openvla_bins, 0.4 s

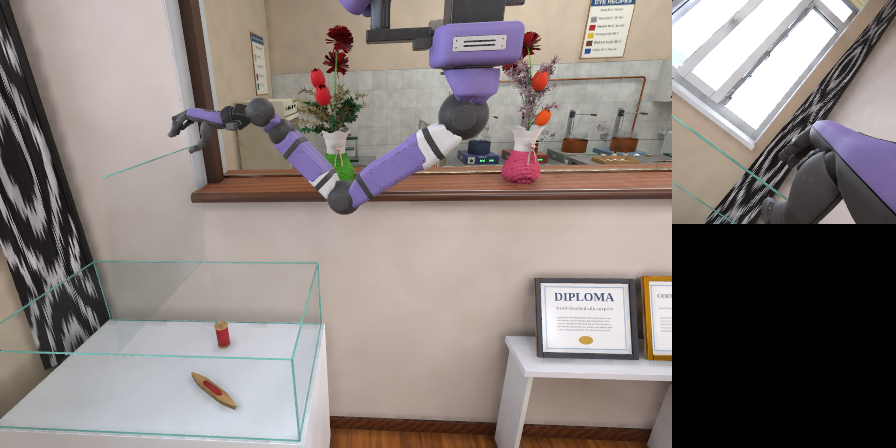R -425 -230 1005, -67 68 30, -74 -65 -17, 50, tips 15 15 122, 21 80 123, 4 80 123, -12 81 119, -28 82 106. Base. Camera 1568, -3 -93 -36

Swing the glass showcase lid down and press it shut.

100 132 128 133 128 122 139 128 128 128 128 128 128 128 128 128 128 128 128 128 128 128 128 128 128
